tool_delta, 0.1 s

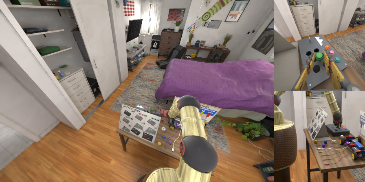R 162 910 673, -60 56 57, 68 0 73, 32. Base. Camera 1021, 0 66 75, 100 0 0

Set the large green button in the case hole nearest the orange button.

R525489540512500492495 B500500500
